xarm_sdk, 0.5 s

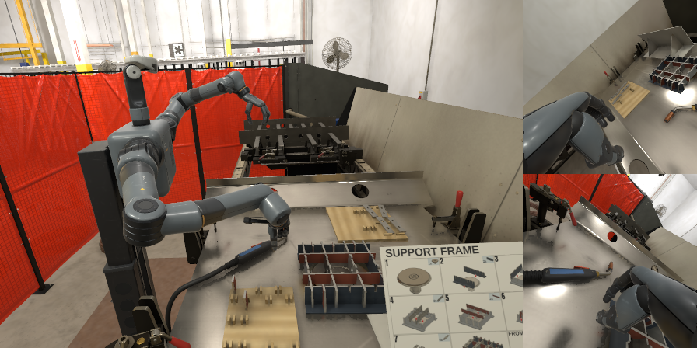R 485 -272 146, 3 6 -100, 32 94 7, 8, tips 22 28 125, 25 62 125, 6 44 74, -13 40 66. L 515 241 485, 0 -1 -100, -92 39 0, 45, tips 17 -16 123, 26 -78 125, 6 -77 125, -15 -78 121. Base. Camera 315 -1128 714, 14 93 -34, 98 -17 -5
right.set_servo_cartesian([485.2, -271.7, 145.8, 176.1, 0.3, 161.3])
right.set_gripper_position(70)
right.move_thumb(22.4, 28.3, 124.5)
right.move_index(24.8, 61.5, 125.0)
right.move_middle(5.6, 43.8, 74.2)
right.move_ring(-13.1, 40.3, 66.4)
left.set_servo_cartesian([514.7, 240.6, 485.1, -179.8, -0.4, -112.7])
left.set_gripper_position(397)
left.move_thumb(17.2, -16.2, 123.2)
left.move_index(26.4, -77.8, 124.6)
left.move_middle(5.6, -77.3, 124.8)
left.move_ring(-15.4, -78.1, 120.6)
base.move(0.0, 0.0, 0.0)

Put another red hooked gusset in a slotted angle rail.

right.set_servo_cartesian([450.7, -285.0, 146.9, 177.1, 0.1, 182.6])
right.set_gripper_position(64)
right.move_thumb(22.6, 28.4, 124.9)
right.move_index(24.9, 61.5, 125.0)
right.move_middle(5.6, 44.0, 74.6)
right.move_ring(-13.3, 40.3, 66.5)
left.set_servo_cartesian([514.9, 240.6, 485.1, -179.8, -0.4, -112.7])
left.move_thumb(17.1, -16.3, 123.2)
left.move_index(26.6, -78.5, 124.6)
left.move_middle(5.6, -77.5, 124.8)
left.move_ring(-15.4, -78.1, 120.4)
